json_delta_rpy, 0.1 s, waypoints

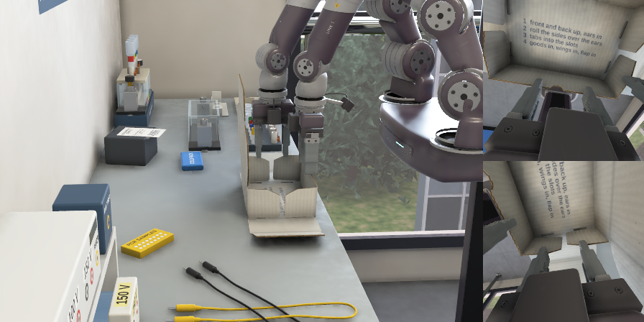R 411 -87 81, -1 0 -100, 100 -2 -1, 54. L 343 18 84, 0 0 -100, -3 -100 0, 70. Base. Camera 613 1461 575, -8 -95 -32, -100 8 0

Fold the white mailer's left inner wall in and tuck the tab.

{"right": {"position": {"x": 0.1, "y": -0.2, "z": -5.4}, "rotation": {"roll": 0.0, "pitch": 0.9, "yaw": 0.1}, "grip": 0.58}, "left": {"position": {"x": 5.7, "y": 15.3, "z": 13.5}, "rotation": {"roll": -0.2, "pitch": -0.2, "yaw": 0.0}, "grip": 0.74}, "base": {"forward": 0.1, "left": -0.1, "turn_left": 0.1}}
